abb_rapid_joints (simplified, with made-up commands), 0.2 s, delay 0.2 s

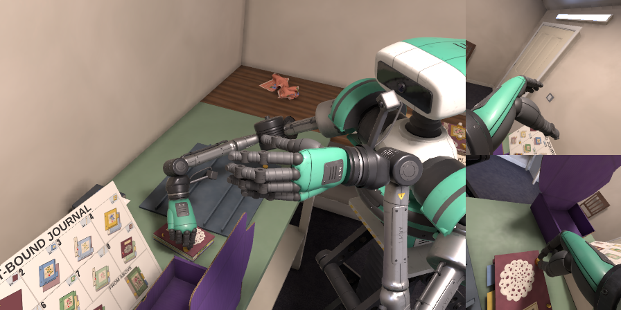R joints 50 40 -47 73 92 -77 -74, 518 -196 48, 1 1 -100, 0 100 1, 0, tips 12 39 124, 18 54 126, 6 44 65, -10 40 58, -21 40 52. L joints 59 30 -7 131 24 -84 99, 498 180 610, 73 -67 -11, -68 -70 -22, 96, tips 15 12 123, 21 -106 124, 4 -106 125, -13 -107 122, -28 -104 102. Torso joints 292. Base. Camera 708 705 979, -27 -79 -56, -96 28 6
T_ROB_R: MoveAbsJ [49.9,40.1,-47.0,72.9,91.6,-77.0,-74.1], v10, fine, tool0;
T_ROB_R: g_MoveTo 0.0;
T_ROB_R: Set_thumb [12.3,39.0,124.0];
T_ROB_R: Set_index [18.1,54.0,125.6];
T_ROB_R: Set_middle [6.0,43.7,65.2];
T_ROB_R: Set_ring [-10.0,39.9,57.8];
T_ROB_R: Set_little [-21.4,40.2,52.5];
T_ROB_L: MoveAbsJ [58.8,29.6,-6.6,131.0,24.4,-84.3,99.4], v10, fine, tool0;
T_ROB_L: g_MoveTo 96.0;
T_ROB_L: Set_thumb [15.1,12.0,123.1];
T_ROB_L: Set_index [21.1,-105.6,124.2];
T_ROB_L: Set_middle [4.0,-106.2,125.3];
T_ROB_L: Set_ring [-12.6,-106.9,121.5];
T_ROB_L: Set_little [-28.1,-104.4,102.2];
Set_torso [292.4];
Set_base [0.0,0.0,0.0];

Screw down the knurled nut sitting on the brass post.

T_ROB_R: MoveAbsJ [47.8,41.5,-46.5,75.5,89.9,-72.8,-68.2], v60, fine, tool0;
T_ROB_R: Set_thumb [17.4,61.6,114.2];
T_ROB_R: Set_index [20.2,31.3,114.5];
T_ROB_R: Set_middle [6.0,44.7,63.0];
T_ROB_R: Set_ring [-10.6,41.5,56.1];
T_ROB_R: Set_little [-21.4,41.5,50.6];
T_ROB_L: MoveAbsJ [58.9,29.6,-6.9,130.7,24.3,-84.2,99.4], v10, fine, tool0;
